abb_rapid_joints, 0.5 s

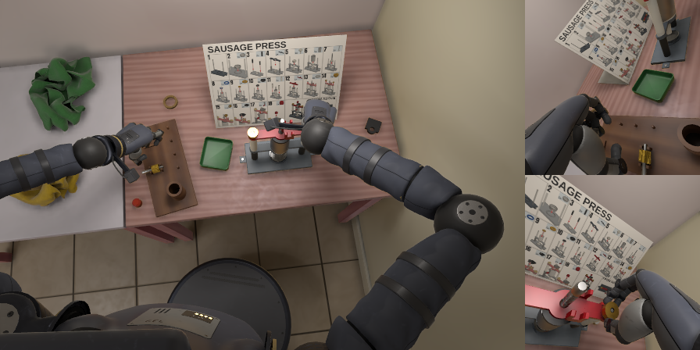R joints 92 41 -115 99 47 -54 82, 601 -184 977, 0 0 -100, 100 -5 0, 17, tips 9 30 123, 25 61 125, 6 65 125, -10 43 56, -22 42 51. L joints 66 62 -98 108 44 -33 39, 499 241 892, 0 0 -100, -88 48 0, 21, tips 17 -22 107, 17 -71 108, 7 -44 74, -10 -40 66, -22 -39 59. Torso joints 795. Base. Camera 208 -124 1869, 26 4 -96, 15 -99 0
T_ROB_R: MoveAbsJ [92.4,40.7,-115.3,99.5,47.4,-54.3,82.2], vmax, fine, tool0;
T_ROB_R: g_MoveTo 17.3;
T_ROB_R: Set_thumb [9.3,30.3,123.5];
T_ROB_R: Set_index [25.0,60.6,125.0];
T_ROB_R: Set_middle [5.7,64.5,125.4];
T_ROB_R: Set_ring [-10.0,42.7,56.0];
T_ROB_R: Set_little [-21.9,41.5,51.0];
T_ROB_L: MoveAbsJ [65.5,62.4,-98.3,107.6,44.3,-33.1,38.7], vmax, fine, tool0;
T_ROB_L: g_MoveTo 20.5;
T_ROB_L: Set_thumb [17.1,-21.9,106.8];
T_ROB_L: Set_index [17.2,-71.4,108.2];
T_ROB_L: Set_middle [6.5,-43.6,74.4];
T_ROB_L: Set_ring [-9.8,-40.1,66.1];
T_ROB_L: Set_little [-21.6,-39.5,59.2];
Set_torso [795.0];
Set_base [0.0,0.0,0.0];

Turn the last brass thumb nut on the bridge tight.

T_ROB_R: MoveAbsJ [90.7,37.8,-113.5,98.7,46.2,-63.9,93.5], vmax, fine, tool0;
T_ROB_R: g_MoveTo 2.6;
T_ROB_R: Set_thumb [25.7,65.2,107.5];
T_ROB_R: Set_index [21.0,44.8,118.5];
T_ROB_R: Set_middle [5.4,45.9,116.8];
T_ROB_R: Set_ring [-10.0,42.2,56.1];
T_ROB_R: Set_little [-21.4,41.3,51.1];
T_ROB_L: MoveAbsJ [65.0,62.1,-98.3,107.2,43.7,-32.8,39.1], vmax, fine, tool0;
T_ROB_L: g_MoveTo 20.3;
T_ROB_L: Set_thumb [17.1,-22.0,106.8];
T_ROB_L: Set_middle [6.6,-43.6,73.7];
T_ROB_L: Set_ring [-9.9,-40.1,65.6];
T_ROB_L: Set_little [-21.4,-39.5,59.2];
Set_torso [799.1];
